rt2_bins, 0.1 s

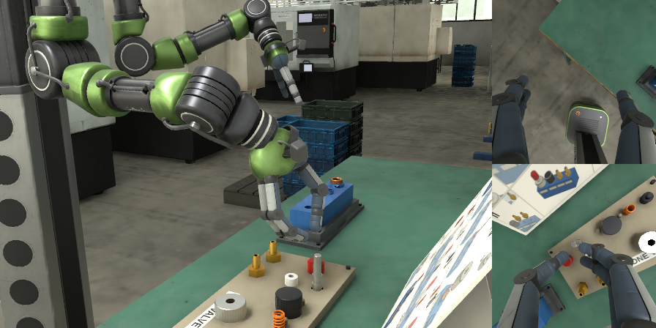R 460 -417 111, 34 -18 -92, -84 -49 -21, 15, tips 0 -17 146, 12 15 147, -12 16 147. L 506 236 219, 37 7 -93, 8 -100 -4, 126, tips 0 75 145, 12 -74 147, -12 -74 147. Base. Camera 376 -1107 397, 0 97 -26, 100 -1 -3

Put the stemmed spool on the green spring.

0 132 127 125 135 138 128 225 128 128 128 128 128 128 128 128 128 128 128 128 128 128 128 0 128 128 128 128 128 128 128 128 128 128 128 128
